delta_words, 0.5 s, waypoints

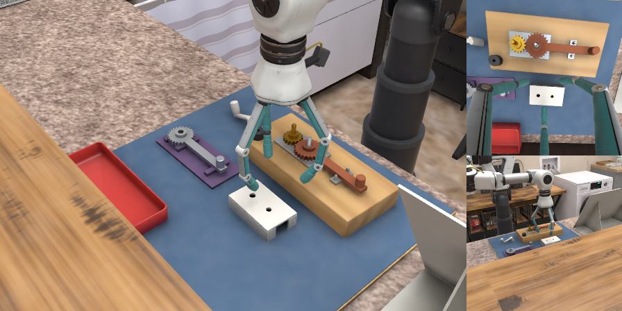R 60 554 621, 0 100 -1, 20 -1 -98, 77, tips 0 -44 199, 39 22 200, -39 23 200. Camera 636, -1 64 76, 100 1 0

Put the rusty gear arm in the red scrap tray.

R right 76 up 24 away 29 cw 59 close 1t500500501i500500500m500500500
